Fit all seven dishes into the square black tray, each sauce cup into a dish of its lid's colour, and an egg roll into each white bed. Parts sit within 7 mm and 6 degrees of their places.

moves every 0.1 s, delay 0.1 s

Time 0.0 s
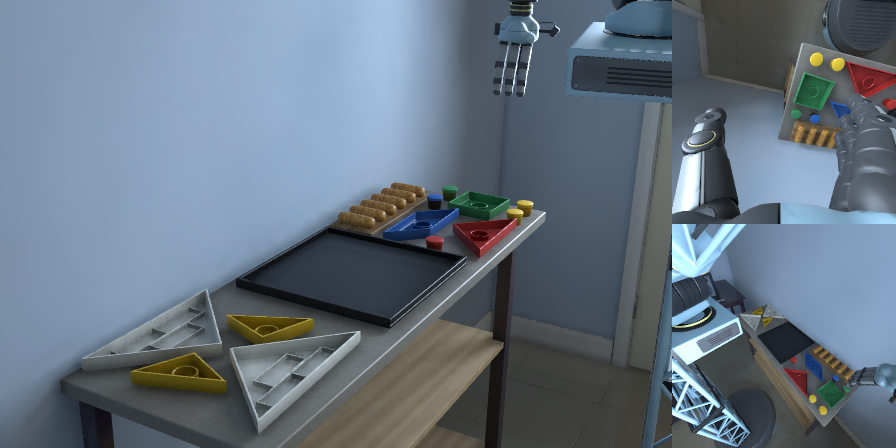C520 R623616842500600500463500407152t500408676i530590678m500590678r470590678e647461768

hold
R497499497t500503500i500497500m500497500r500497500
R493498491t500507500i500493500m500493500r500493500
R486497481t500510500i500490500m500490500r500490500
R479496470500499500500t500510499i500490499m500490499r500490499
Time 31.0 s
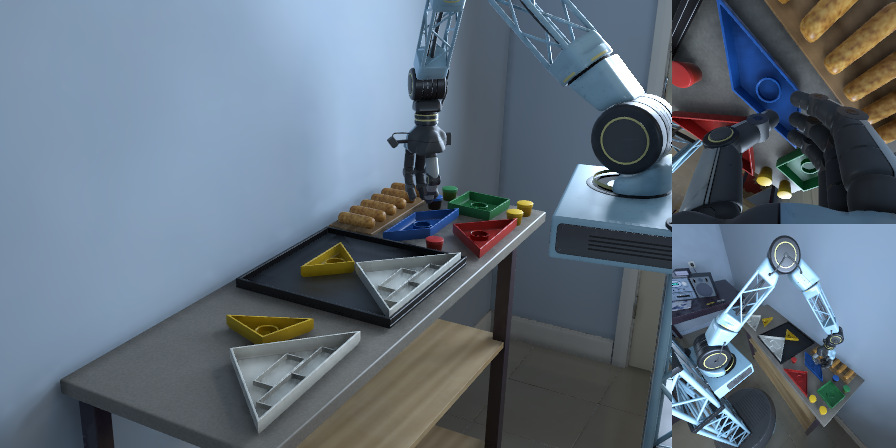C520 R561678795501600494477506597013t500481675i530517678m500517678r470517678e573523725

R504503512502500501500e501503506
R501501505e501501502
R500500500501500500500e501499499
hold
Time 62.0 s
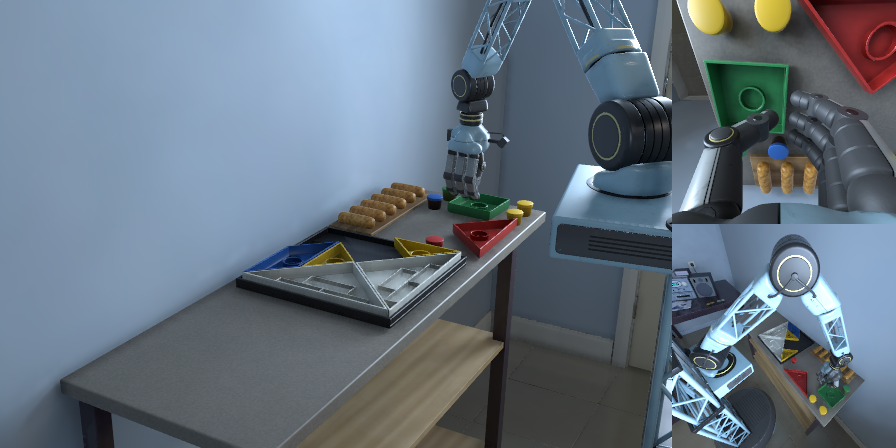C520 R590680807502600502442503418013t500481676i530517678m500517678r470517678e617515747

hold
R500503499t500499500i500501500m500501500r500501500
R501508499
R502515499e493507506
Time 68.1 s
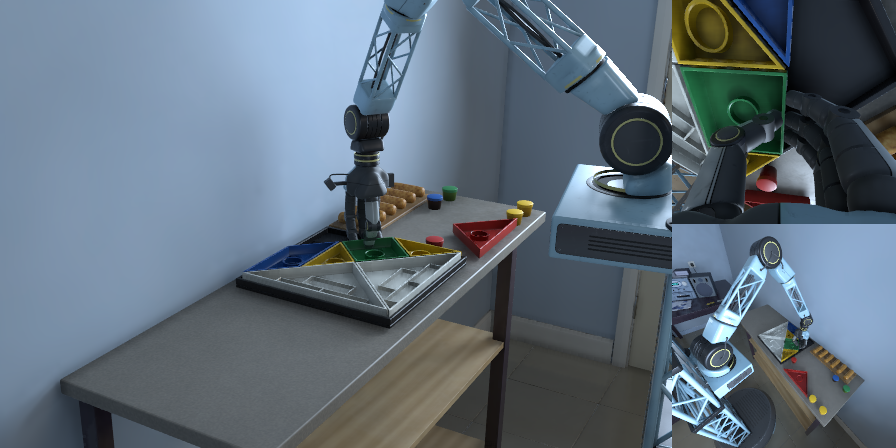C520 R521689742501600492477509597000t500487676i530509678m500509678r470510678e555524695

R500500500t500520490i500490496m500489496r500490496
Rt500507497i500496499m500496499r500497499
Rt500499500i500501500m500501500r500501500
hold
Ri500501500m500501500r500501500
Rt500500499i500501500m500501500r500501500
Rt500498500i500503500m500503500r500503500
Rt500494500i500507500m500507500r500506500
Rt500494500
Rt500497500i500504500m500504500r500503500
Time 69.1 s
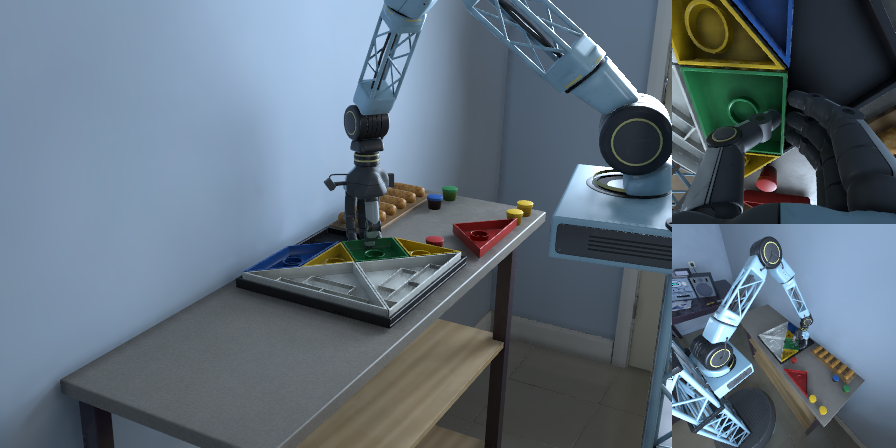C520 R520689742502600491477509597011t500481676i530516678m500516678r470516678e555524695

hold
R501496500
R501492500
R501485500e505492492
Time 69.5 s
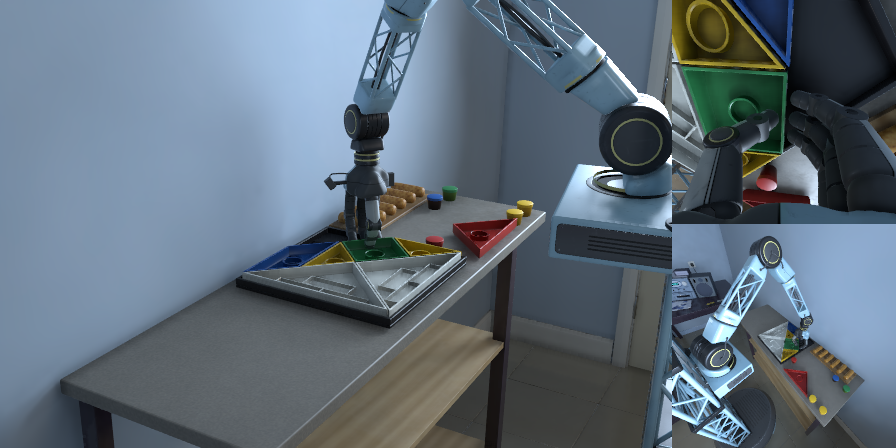C520 R521687742501600491477509597013t500480676i530517678m500517678r470517678e556523694

R503480501e508489490
R510477505
R520476510
R532480516500500500500
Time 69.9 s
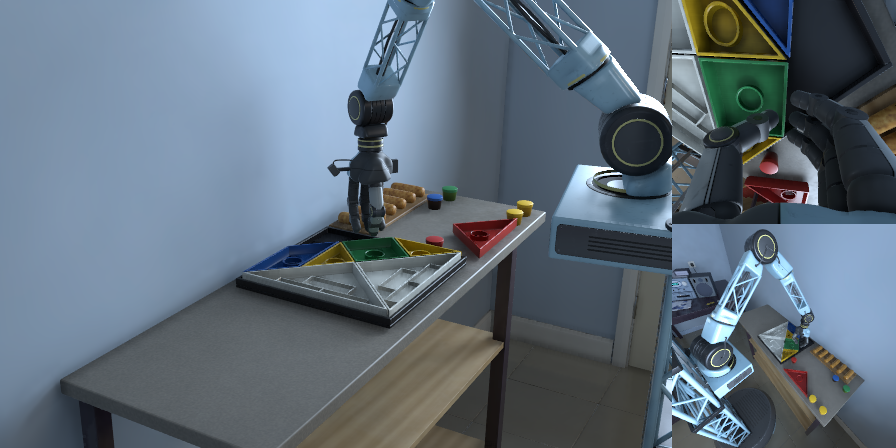C520 R525678744501600492477509597013t500480676i530517678m500517678r470517678e562516692

R542484521501500500500
R550489525
R553491527501500500500
R555495527
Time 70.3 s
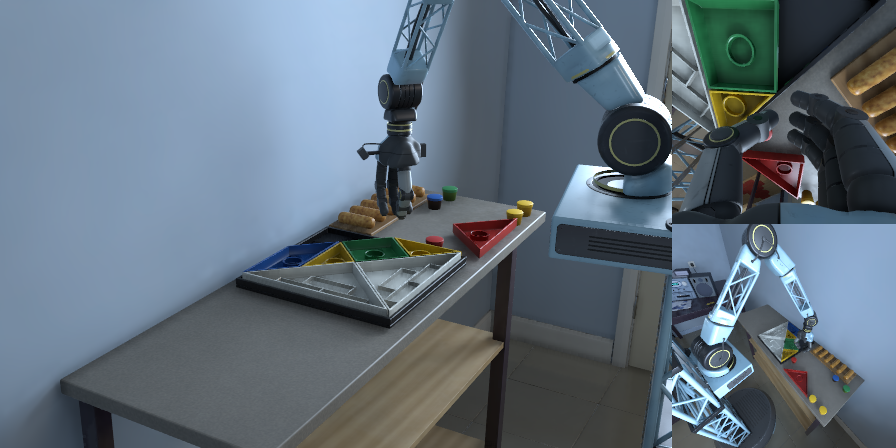C520 R545673755501600493477507597013t500480676i530517678m500517678r470517678e572510699

R555498527501500499500
R555502527501500499500
R555505527
R555508527501500500500e517501527
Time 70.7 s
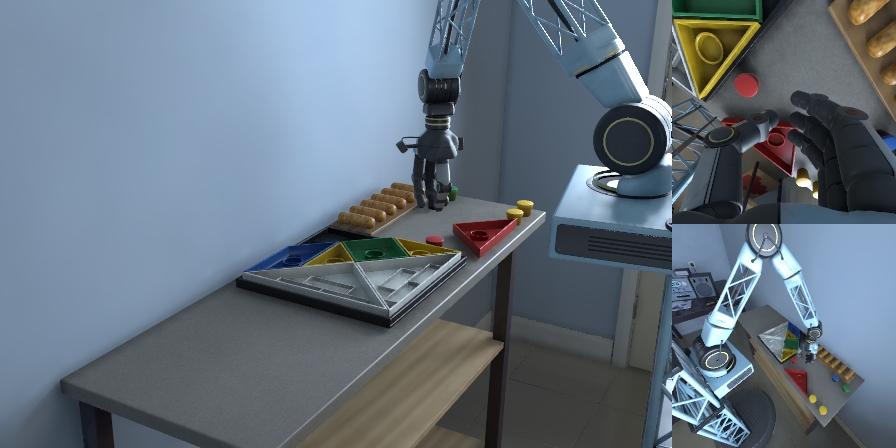C520 R569673767501600494477506597013t500480676i530517678m500517678r470517678e582507710

R554510526502500500500
R547511523
R540510520
R528507514
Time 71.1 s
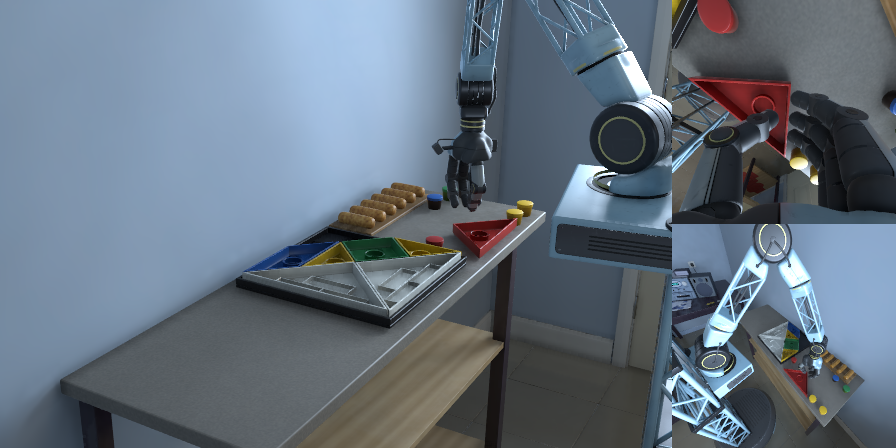C520 R589678777500600496477504597013t500481676i530517678m500517678r470517678e589509722

R517504508
R508502503
hold
hold
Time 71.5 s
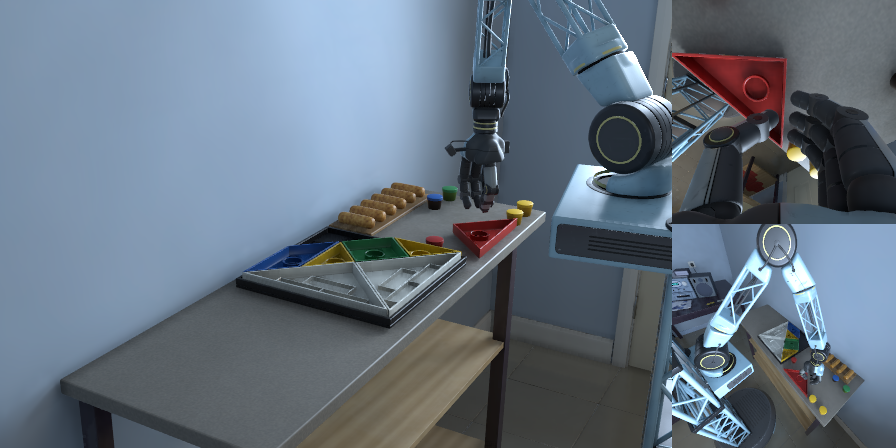C520 R594679780501600496477504597013t500481676i530517678m500517678r470517678e592510725

hold
R500503500t500499500i500501500m500501500r500501500
R500508500501500500500
R500515499
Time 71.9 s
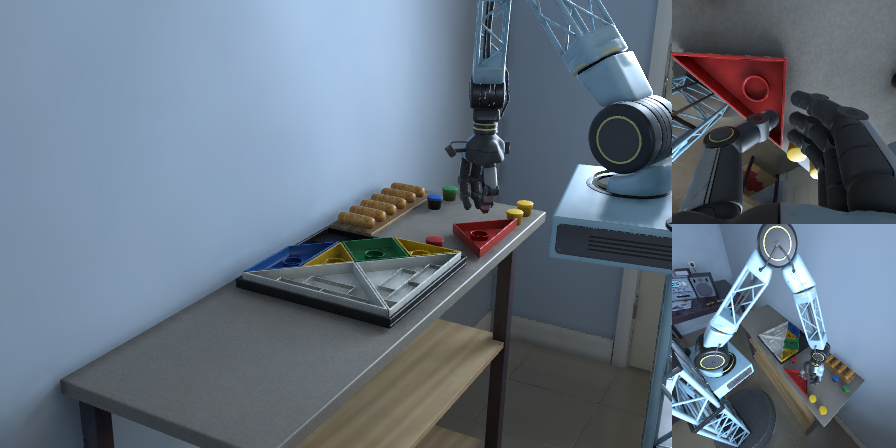C520 R594681780501600497477504597014t500480676i530518678m500518678r470517678e591511726

R500520498r500501500
R501520499
R501518499
R500512499
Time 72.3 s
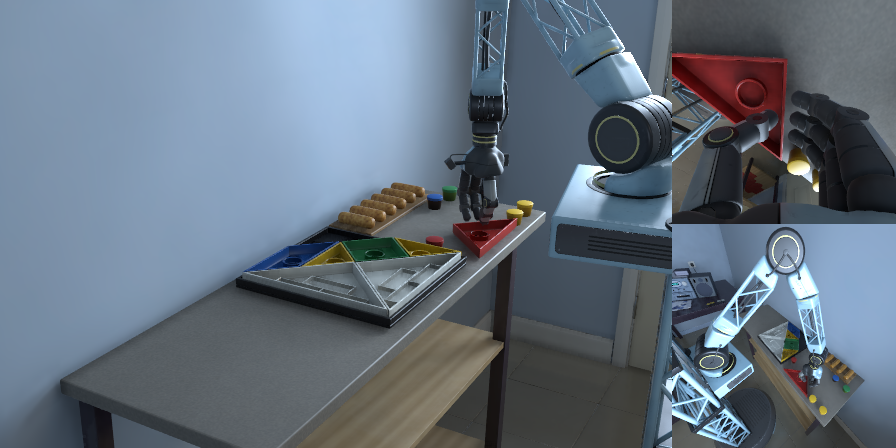C520 R594689779501600497477503597015t500480676i530518678m500518678r470518678e590515732

R500507499
hold
hold
R500500500
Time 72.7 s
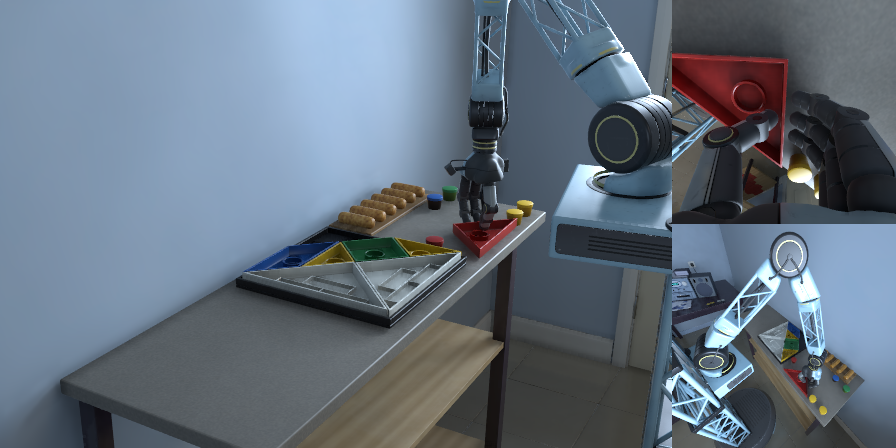C520 R594691779501600497477503597015t500480676i530518678m500518678r470518678e590516734

hold
Rt500502500i500498500m500497500r500499500
Rt500505500i500495500m500494500r500495500
Ri500495500
Rt500505500i500494500m500494500r500495500
Rt500505500i500494500m500494500r500495500
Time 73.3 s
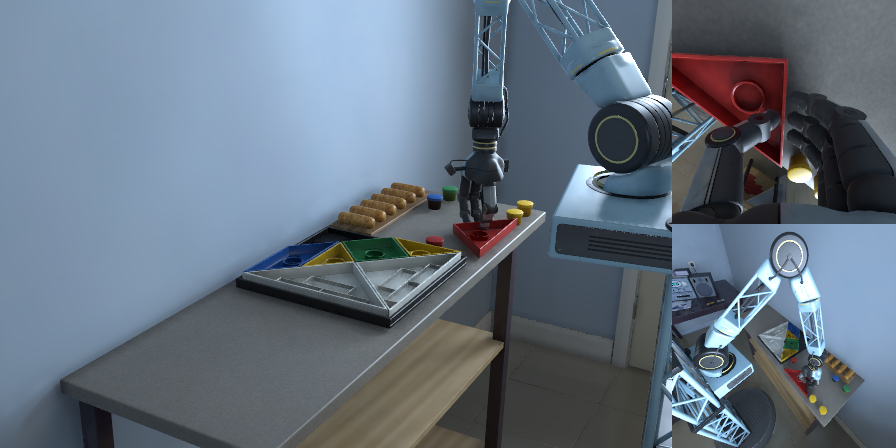C520 R594691779501600497477503597006t500484676i530514678m500513679r470514678e590516734

Rt500505500i500494500m500494500r500495500
R500499500t500501500m500498500r500495500
R500496499t500505498i500497499m500496498r500498499
R500491499t500515493i500492496m500491496r500494497
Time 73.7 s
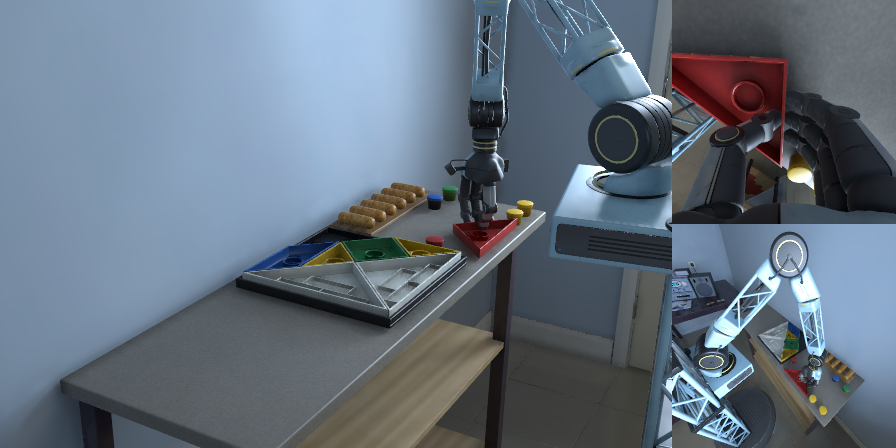C520 R594690779501600497477503597001t500485677i530510679m500510679r470510679e590516733

R500482500t500525486i500488493m500486493r500489494
R500474500t500527485i500486493m500485493r500487494
R497468499t500527485m500485493
R492466499500502500500
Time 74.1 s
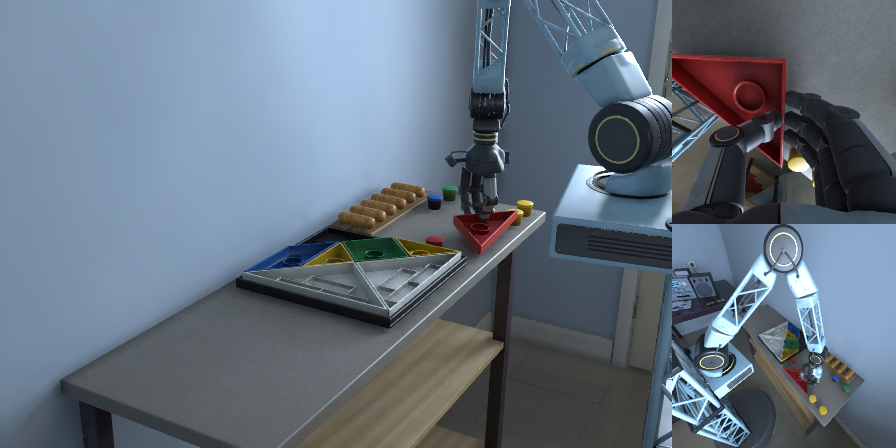C520 R594682779501600497477503597000t500487675i530508678m500509678r470509677e592510725

R481470496500505499500
R469477493499508499500
R454485490499512499500
R445491488499516500500
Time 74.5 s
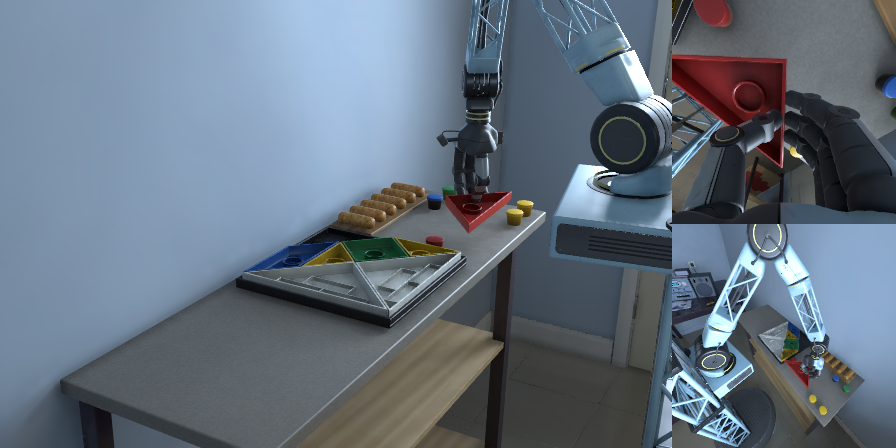C520 R584670777501600497486503599000t500487675i530508678m500509678r470509677e587506713

R439495486500517500500e466508472
R438497486500517500500e465511472
R437499485500517500500
R438500486500517500500
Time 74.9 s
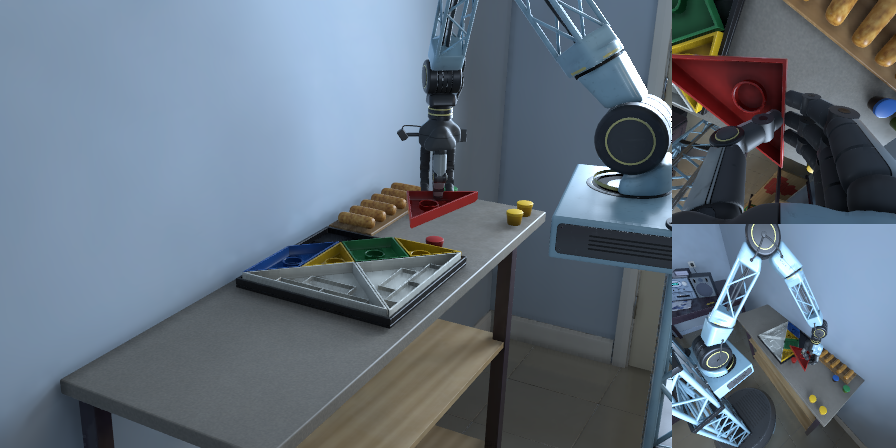C520 R558668770500600497511503599000t500487675i530508678m500509678r470509677e572510700

R438502486500517501500
R438505486500517501500
R441508487500516501500
R445510487500515501500
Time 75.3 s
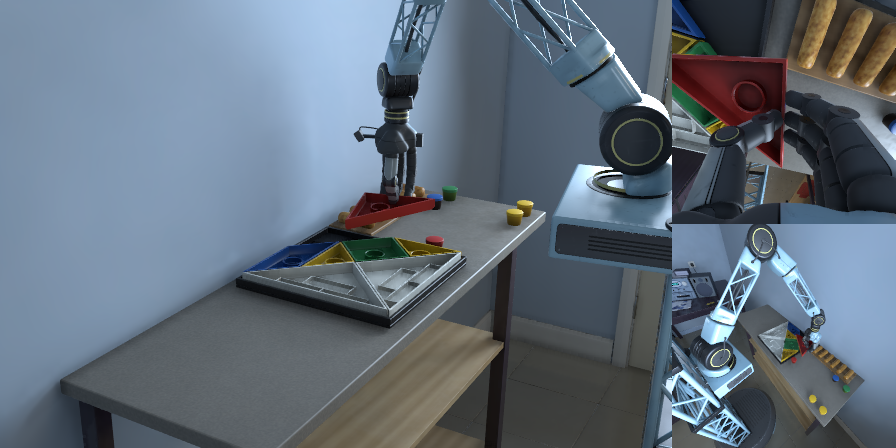C520 R531670764500600497536503593000t500487675i530508678m500509678r470509677e559518691

R456513490500513501500
R469515493500509501500
R483513497500505501500
R493509499
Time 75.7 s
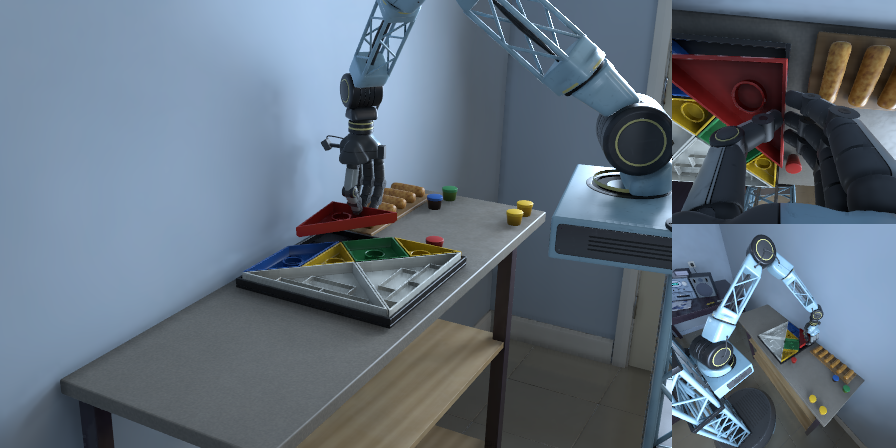C520 R514676759499600497551503586000t500487675i530508678m500509678r470509677e550526687

R499505500
hold
hold
R500499500499500501500
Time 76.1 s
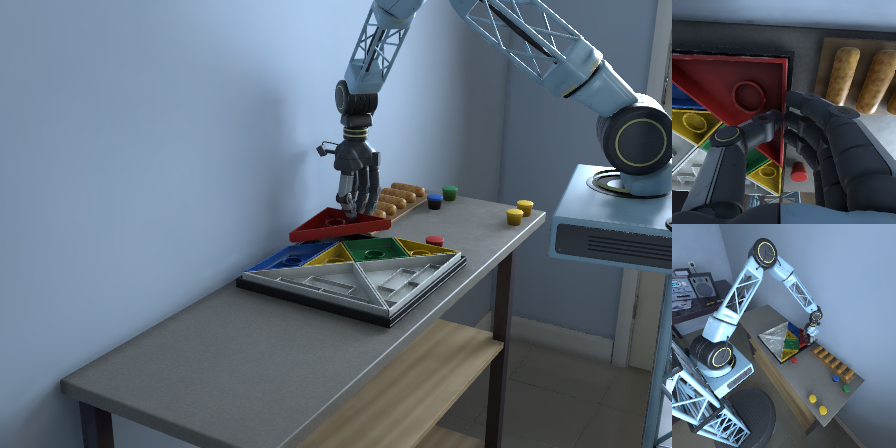C520 R513678759499600497552503586000t500487675i530508678m500509678r470509677e550527687

hold
R500499500
hold
R501502500499501501500
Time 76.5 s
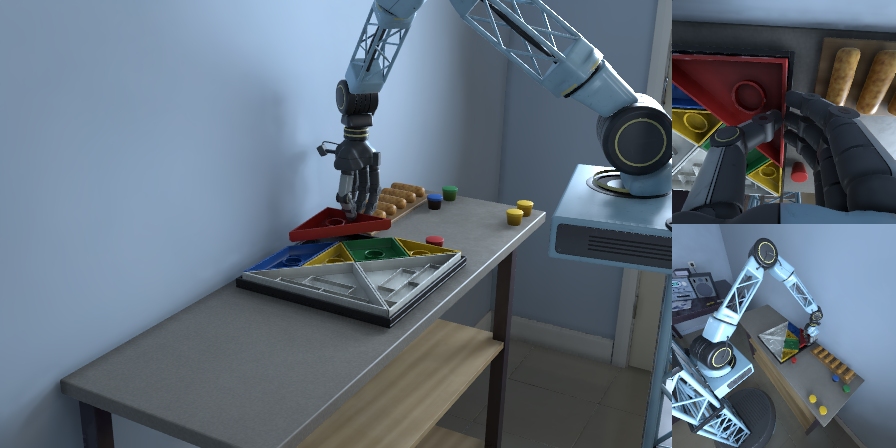C520 R513678759498600497552504585000t500487675i530508678m500509678r470509677e550527688

R501506501498501502500
R501512501497501502500
R501516501497501502500e496509511
R501516500e495509509
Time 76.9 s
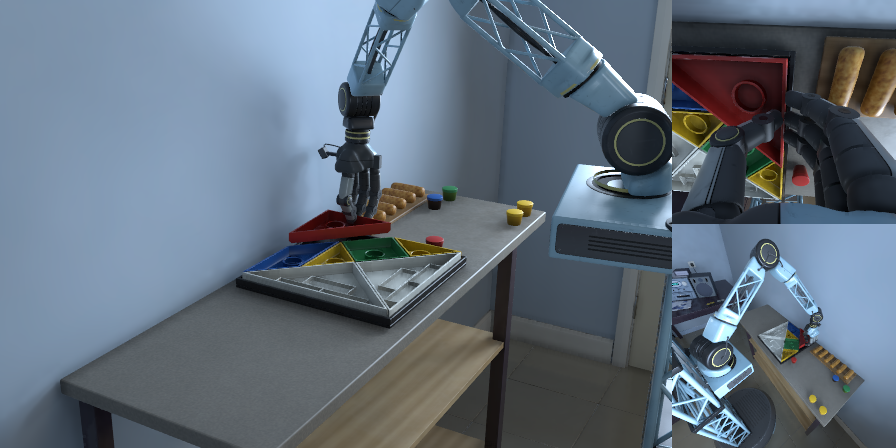C520 R513681759496600494553507585000t500487675i530508678m500509678r470509677e549529692

R500513500
R500508500500500501500
R500505500
hold
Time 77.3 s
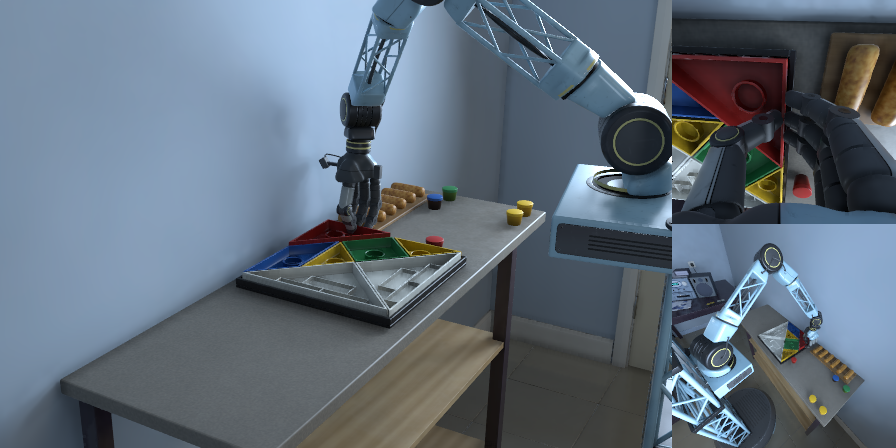C520 R513687760495600493553508584000t500487675i530508678m500509678r470509677e548532694

R501500500
hold
hold
R500500500t500520490i500490496m500488495r500490496
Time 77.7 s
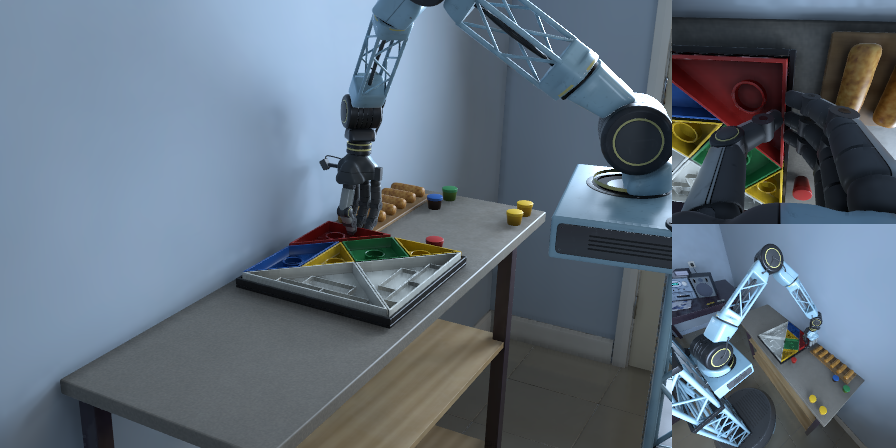C520 R514687760495600493553508584000t500487675i530508678m500509678r470509677e548532694

Rt500507497i500497499m500496499r500497499
Rt500499500i500501500m500501500r500501500
hold
R500500500i500501500m500501500r500501500
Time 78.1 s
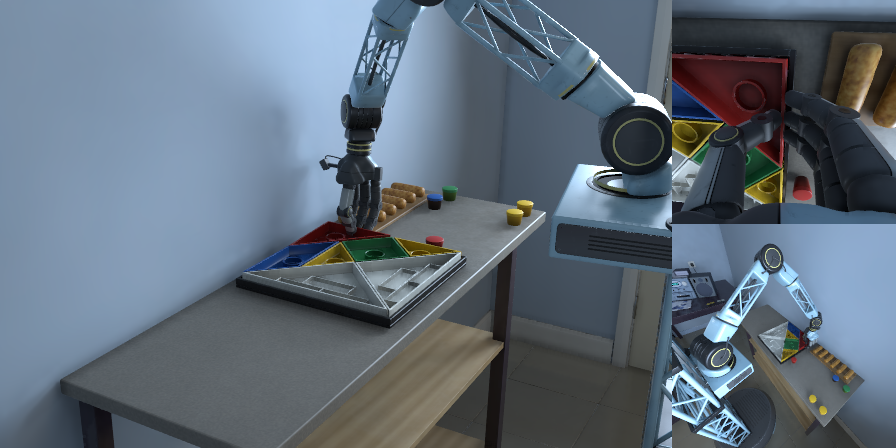C520 R513687759495600493553508584001t500485676i530510678m500510678r470511678e548532694

Rt500500499i500501500m500501500r500501500
Rt500498499i500503500m500504500r500503500
Rt500495499i500507500m500509500r500505500
Rt500495500m500509500r500505500
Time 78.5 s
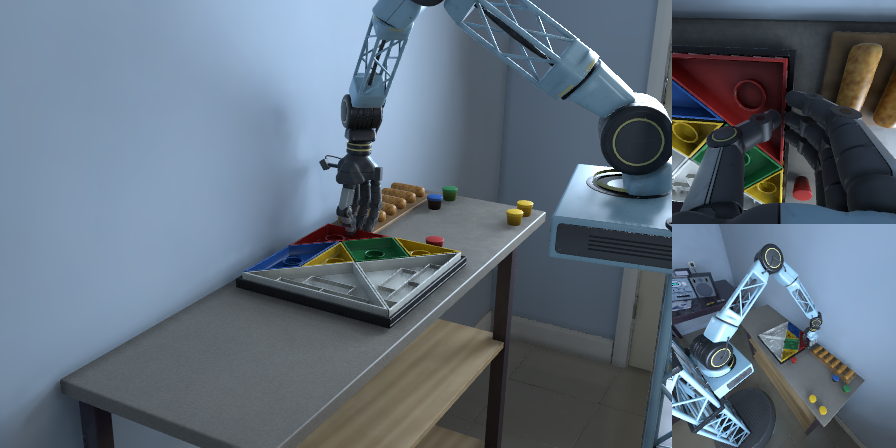C520 R513687759495600493553509584006t500483675i530512678m500513678r470513678e548532694

Rt500498500
Rm500503500
R500497500m500499500
R500493500
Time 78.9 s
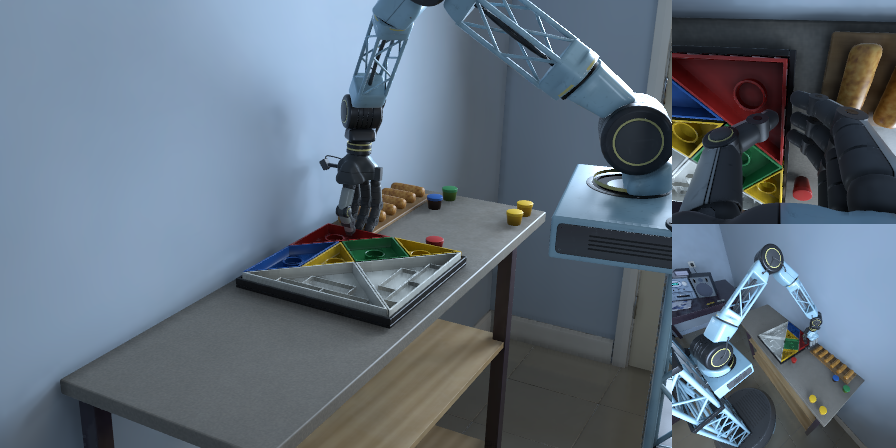C520 R513687760495600493553509584015t500481675i530517678m500519678r470516678e548531694

R500488500
R500485500
R500487500
R500491500
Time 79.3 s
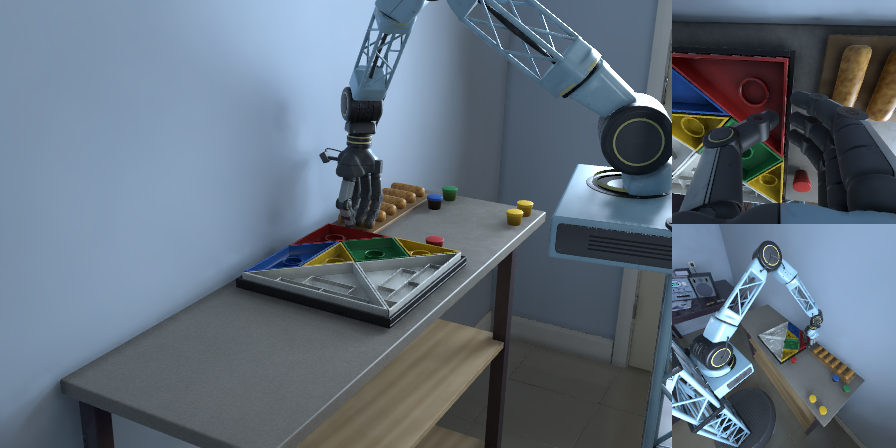C520 R513681760495600493553509584013t500481675i530517678m500517678r470516678e550528693

R500496500
R500498500
hold
hold
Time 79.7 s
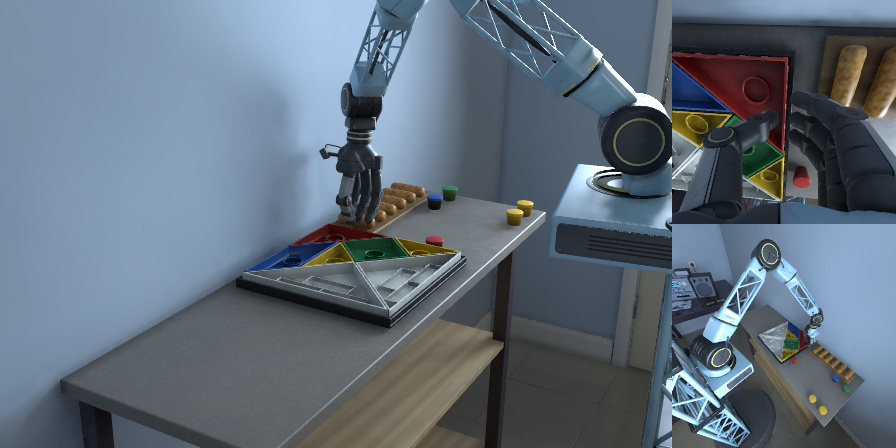C520 R513680760495600493553509584013t500481675i530517678m500517678r470516678e551528692

R504499505t500498500i500503500m500502500r500503500
R510497511500499500500t500494500i500506500m500505500r500506500
R519494521501498500500t500491500i500509500m500509500r500510500
R526492530501498499500t500489500i500511500m500511500r500511500
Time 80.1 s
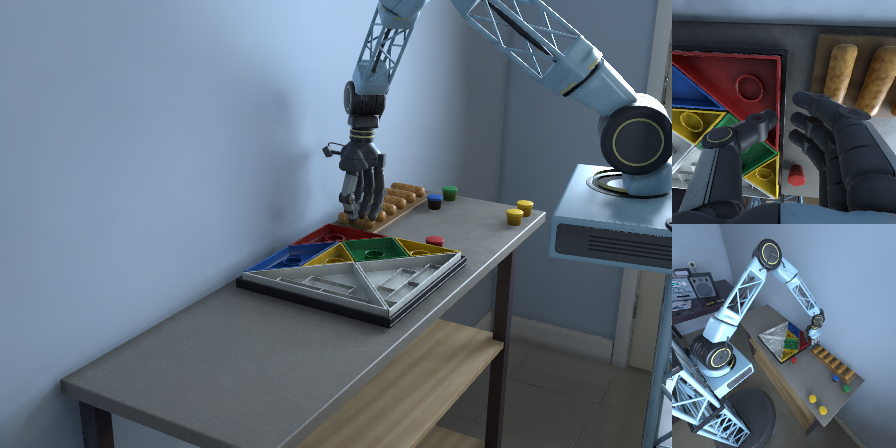C520 R518679764495600494552508585022t500476676i530522678m500522678r470522678e553527695

R533490539501498499500t500488500i500512500m500512500r500512500
R538490545501497499500t500488500i500512500m500512500r500512500e512499525
R541490547501497499500t500491500e513500527
R540492547501497499500e513501529
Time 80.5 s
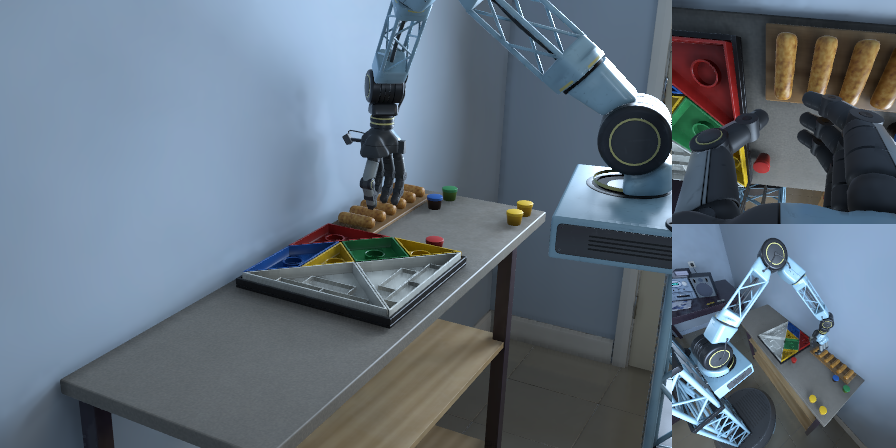C520 R533675783497600495548506587048t500464676i530535678m500535678r470535678e558526706

R540494547501497499500e514503531
R541496547501497499500e514505531
R541497548501497499500e514507532
R541499548502497499500e514509533
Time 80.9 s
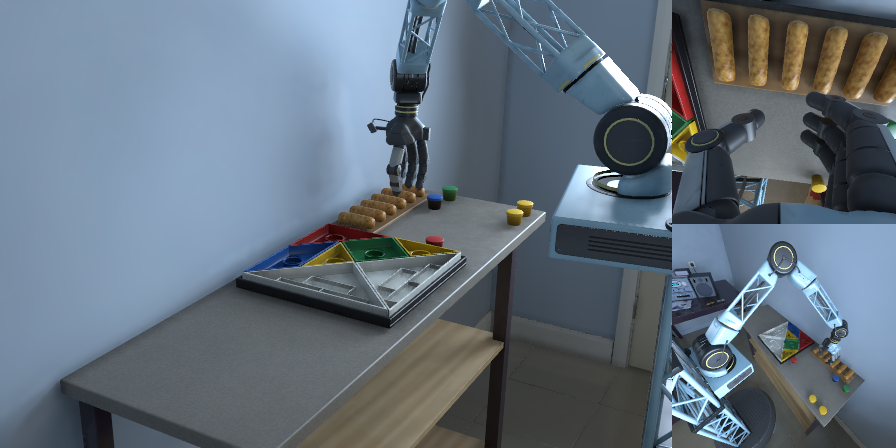C520 R550673803498600496544504590052t500461676i530537678m500537678r470537678e564528720

R541502547502497499500e515511534
R541504547502497500500e515513534
R541505547502497500500e516515535
R540507546501497499500
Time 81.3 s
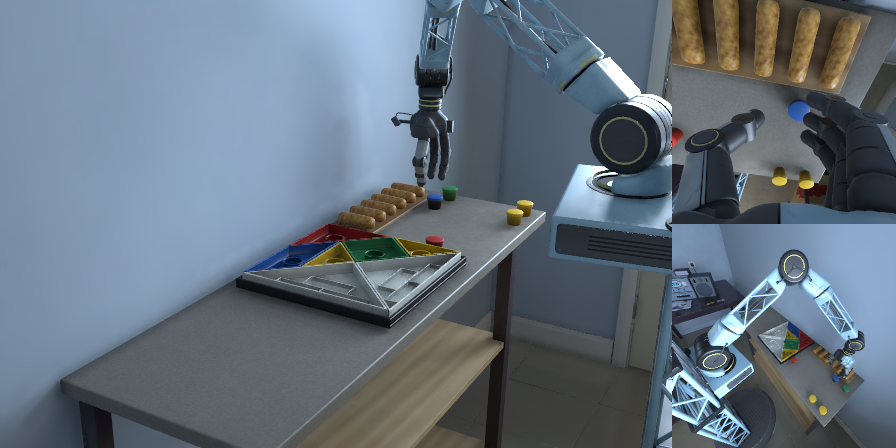C520 R568674824499600498540502592052t500461676i530537678m500537678r470537678e570533735

R536507541501498499500
R531507535502498500500
R521504524
R513503514501499500500
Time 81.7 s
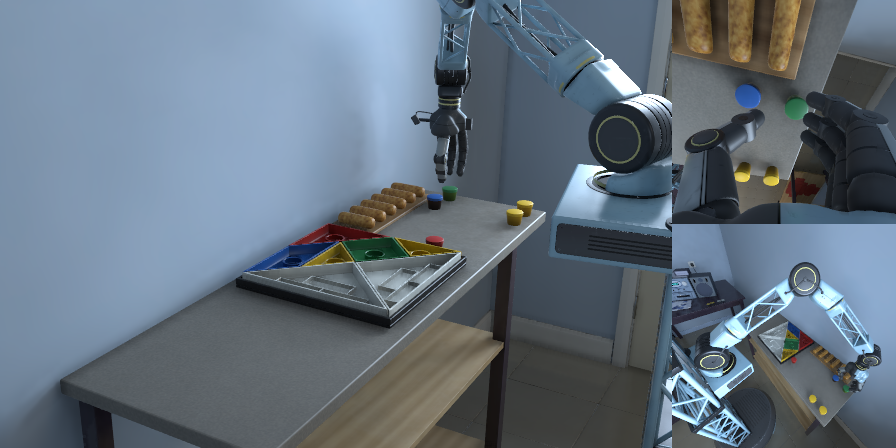C520 R581677840499600499537501593052t500461676i530537678m500537678r470537678e577540747

R505501507
hold
hold
hold
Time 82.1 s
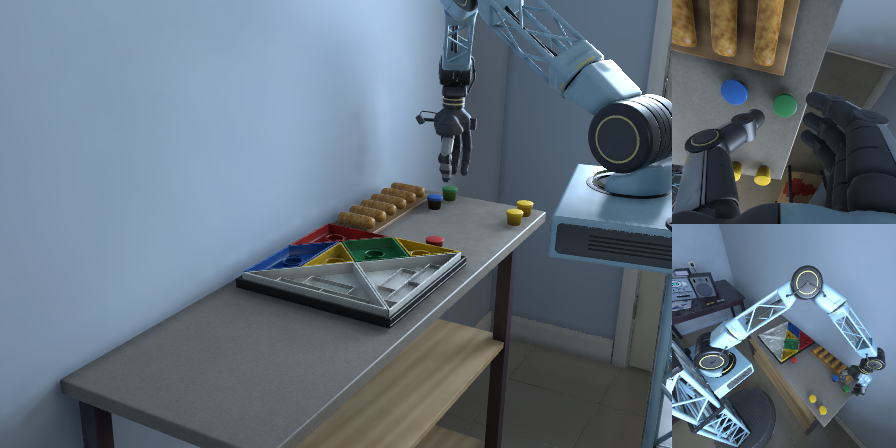C520 R582677842500600499537501593052t500461676i530537678m500537678r470537678e578541748

R500504499
R500508499
R501515500
R501520500
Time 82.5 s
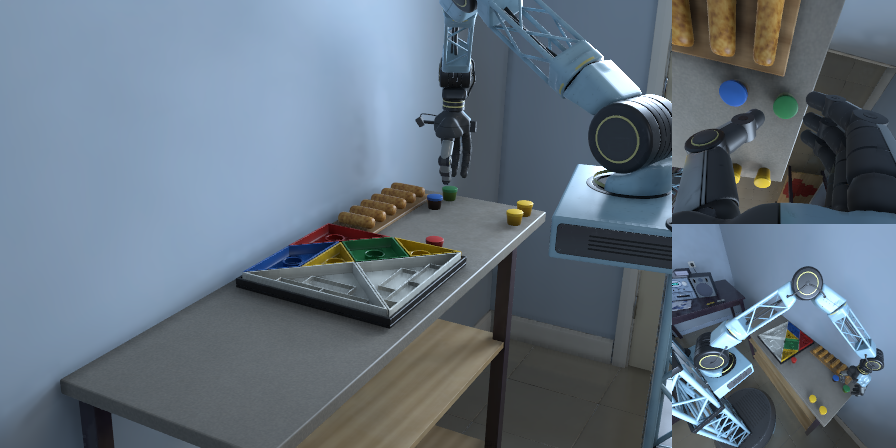C520 R582681841500600499537501593052t500461676i530537678m500537678r470537678e577542749

R501521500501500500500
R500517500
R500512500
R500507500
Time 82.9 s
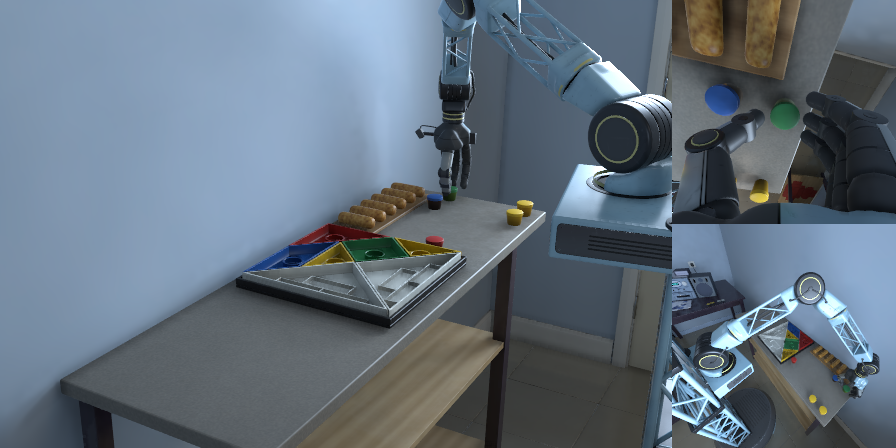C520 R582688841500600500537500593052t500461676i530537678m500537678r470537678e577546752

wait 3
R500500500
Rt500501500i500498500m500498500r500499500
Rt500505500i500495500m500495500r500495500
R500500500t500508500i500491500m500491500r500492500
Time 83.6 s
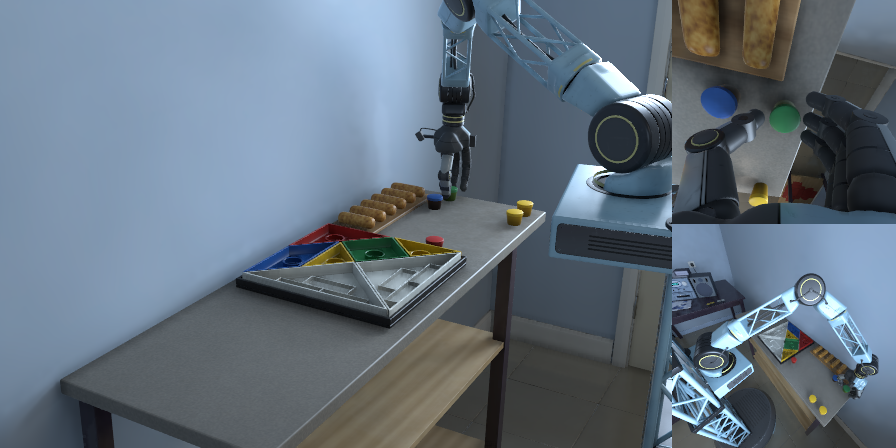C520 R582689841500600500537500593051t500461676i530536678m500536678r470537678e577547752

Rt500511500i500489500m500489500r500489500
Rt500503500i500499500m500498500r500499500
Rt500511497i500496499m500495499r500496499
Rt500520493i500492497m500489496r500492497
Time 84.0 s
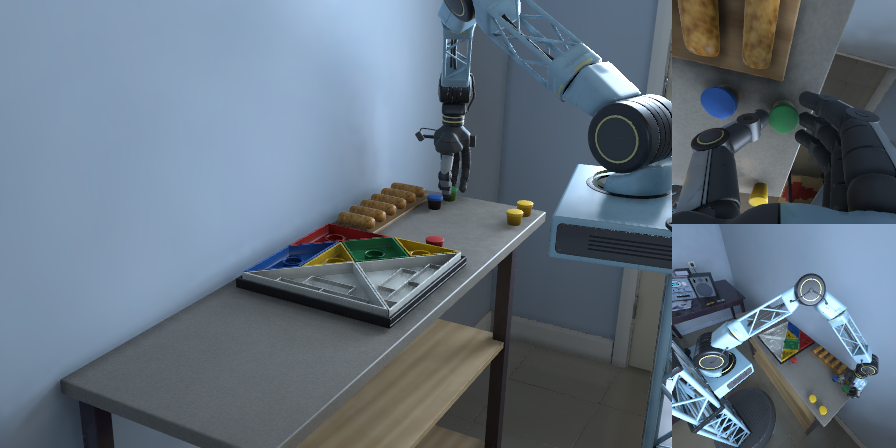C520 R582689841500600500537500593039t500468676i530528678m500531679r470529678e577547752

Rt500526490i500488496m500484495r500488496
R500499500t500522491
R500496500t500520492i500492498m500475493r500492498
R500491500t500517494m500471492
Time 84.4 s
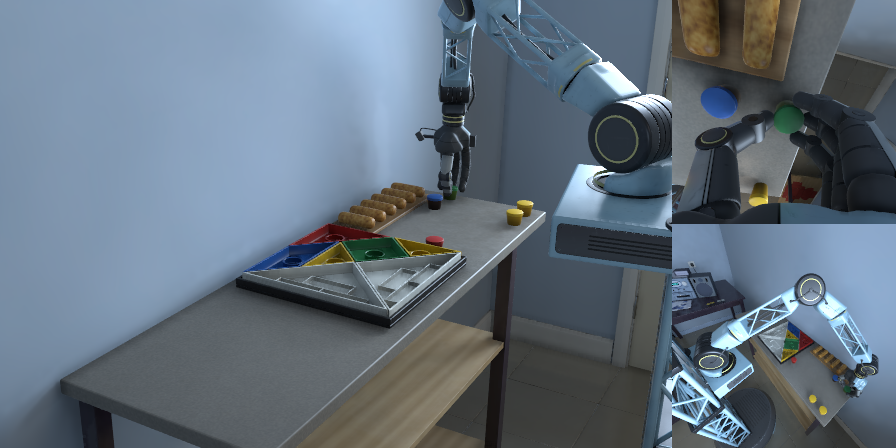C520 R582689842500600500537500593036t500477673i530518674m500536679r470518674e577546752

R500483500i500496500r500496500
R499476498t500518494i500497500m500469491
R497473493t500517494i500498500e496485485
R493473487t500515495i500499500m500474494r500500501e494482481
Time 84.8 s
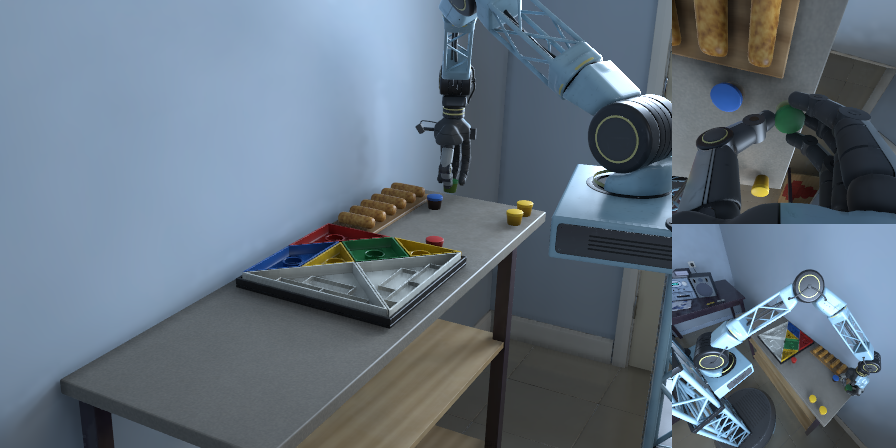C520 R582681841499600500537500593035t500477674i530513674m500536679r470514674e577541748

R486478474500499499500t500513496i500501501m500477495r500502501
R480484462t500511497i500503501m500479495r500503501
R474491450499499500500t500508498i500503501m500480495r500504501
R470495444499499500500t500506498i500504501m500481495r500504501
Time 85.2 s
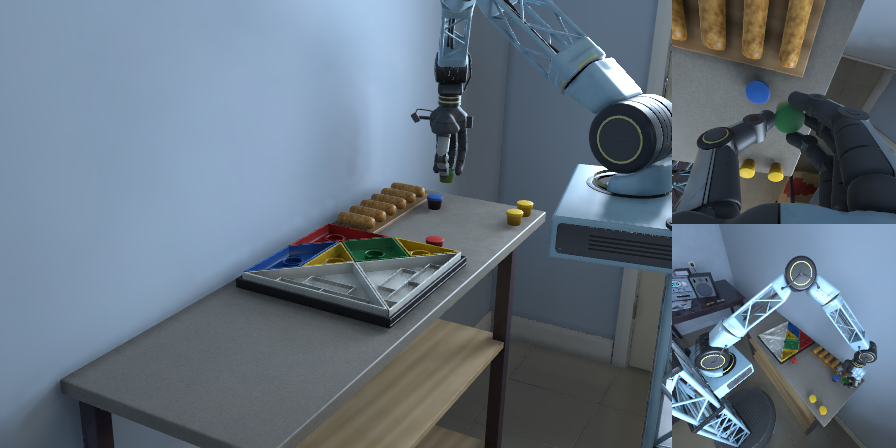C520 R575673828500600501536499593036t500477674i530514675m500536680r470516675e573530735

R469496442t500504499i500504501m500482496r500504501
R469496441499498499500t500504499i500504501m500483496r500503501
R469497441m500480495e488483458
R469499442500499500500t500508498i500501501e488485458
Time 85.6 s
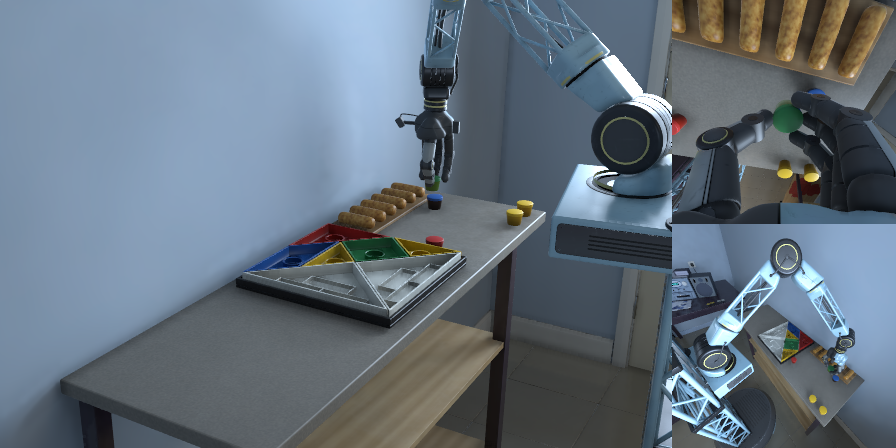C520 R562671803500600500534500594037t500473676i530519676m500534679r470520676e569521717

R469499442500499500500t500509497e490486459
R470499442499498500500t500511497i500499500m500482495r500499500e492487461
R470501442
R469502442499499500500
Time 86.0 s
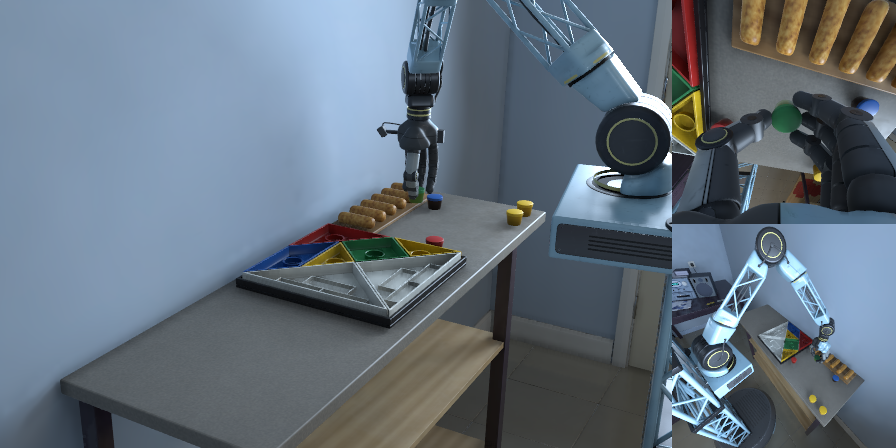C520 R550671778500600501532500595036t500473676i530519677m500532679r470520676e566515700

R469502441t500509497m500484496
R470502441499498500500
R469504442m500485496r500501500
R469504443500499500500t500508498i500501500m500484496
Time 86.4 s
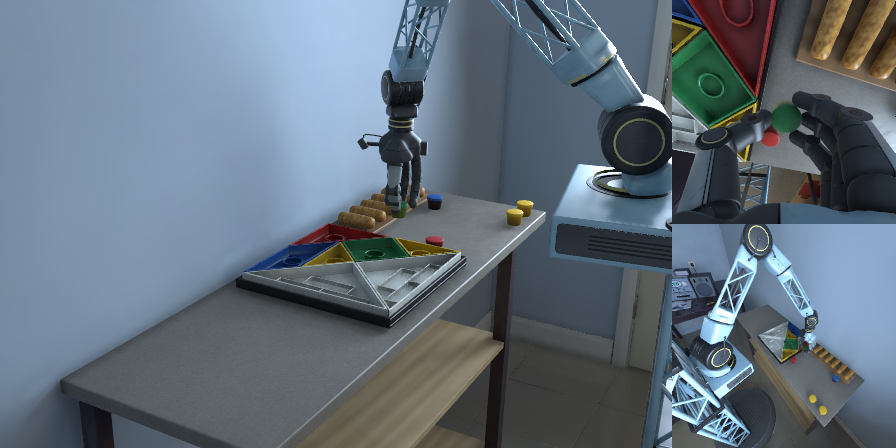C520 R537672752500600500530500595036t500473676i530519676m500533679r470519676e564512683

R472504448500499500500m500483496
R477503455
R484502469499499500500e496502477
R490501480e497502485
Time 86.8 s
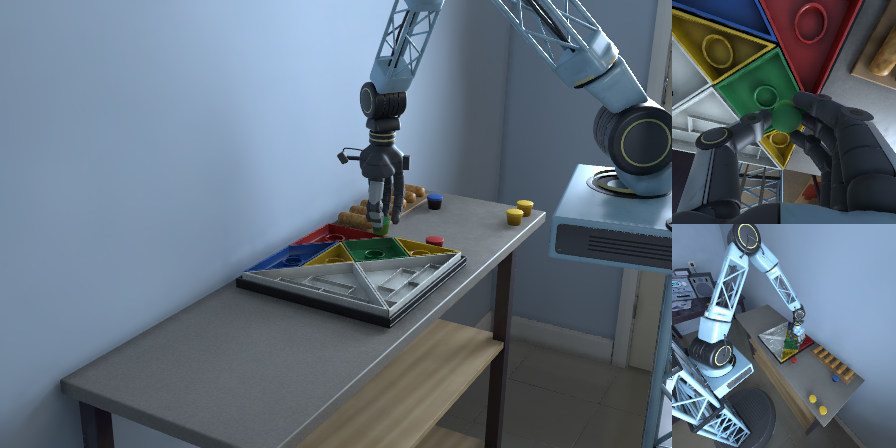C520 R526674731500600500529500596036t500472676i530520676m500532679r470520676e562512670

R495501491
R498500498
hold
R500500500
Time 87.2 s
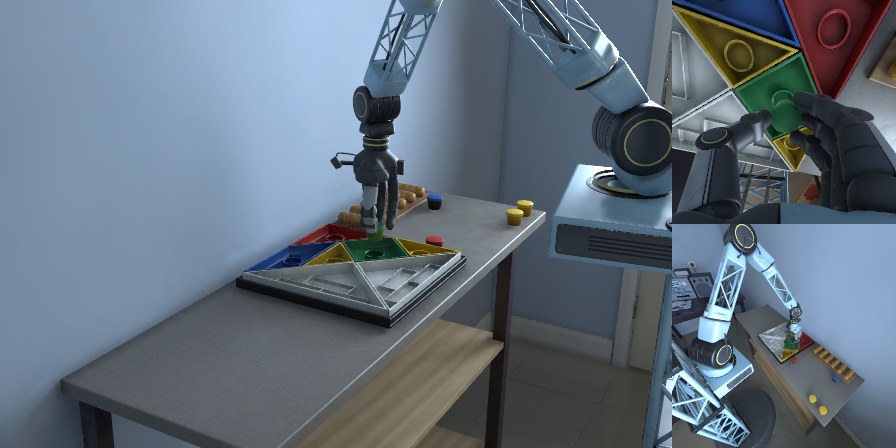C520 R524674727500600500529500596036t500472676i530520676m500532679r470520676e561513669

hold
R500502499
R500505499
R500511498
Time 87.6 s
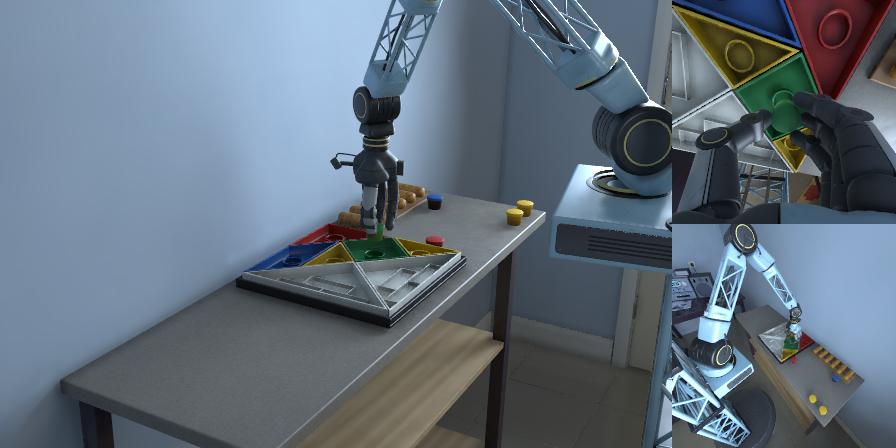C520 R524675727500600500529500596036t500472676i530520676m500532679r470520676e561513669

R500515498
R501517498
R501516499501500500500
R500514500
